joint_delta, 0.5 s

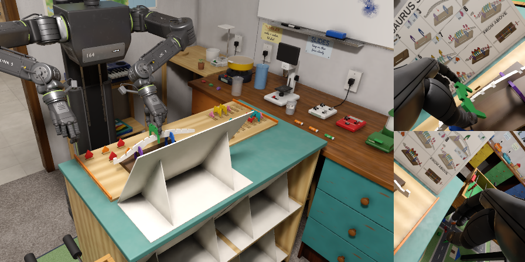R joints 109 71 -120 114 60 -51 55, 518 -313 178, 0 0 -100, 100 1 0, 19, tips 13 24 105, 20 55 105, 5 55 105, -9 34 55, -19 34 49. L joints 93 8 -108 85 56 -68 89, 570 -45 143, 0 0 -100, -100 -1 0, 37, tips 12 -6 104, 13 -73 105, 5 -37 56, -8 -35 50, -18 -34 45. Torso joints 735. Base. Camera 1406 -574 721, -65 57 -51, 64 77 4

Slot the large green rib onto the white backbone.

R500500500500501501499501t500500500i500500500r500500500l500500500 L493499497497489505506485t500494500i500506500m500500500r500501501l500500500 B500500500
